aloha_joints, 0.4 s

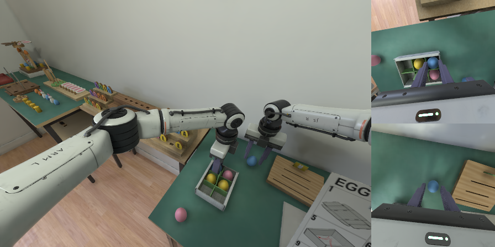R joints 92 23 -119 62 -74 67 56, 583 -207 44, 0 -1 -100, -36 -93 1, 50. L joints 79 -3 -92 60 80 -83 -48, 504 -52 58, 1 0 -100, 93 -36 1, 35. Torso joints 390. Base. Camera 153 16 568, 75 14 -65, 19 -98 0
[1.375, -0.046, -1.598, 1.053, 1.404, -1.453, -0.832, 0.27, 1.610, 0.404, -2.073, 1.074, -1.298, 1.169, 0.970, 0.39, 0.390, 0.000, 0.000, 0.000]

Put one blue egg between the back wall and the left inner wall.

[1.375, -0.047, -1.598, 1.051, 1.404, -1.454, -0.832, 0.32, 1.607, 0.408, -2.068, 1.070, -1.293, 1.168, 0.961, 0.34, 0.390, 0.000, 0.000, 0.001]
